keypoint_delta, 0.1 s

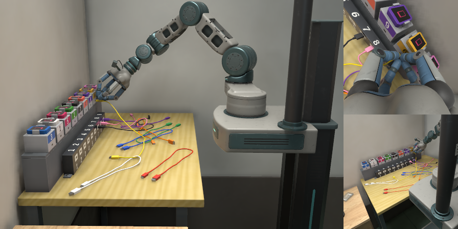R -305 342 1506, -71 65 -27, -29 8 95, 12, tips 0 -17 156, 10 0 155, 0 13 156, -10 0 154. Base. Camera 479, 0 27 96, 100 0 0

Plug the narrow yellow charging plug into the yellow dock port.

R502496495510508490494501529t500490502i514500503m500512501r485500503 B500500500
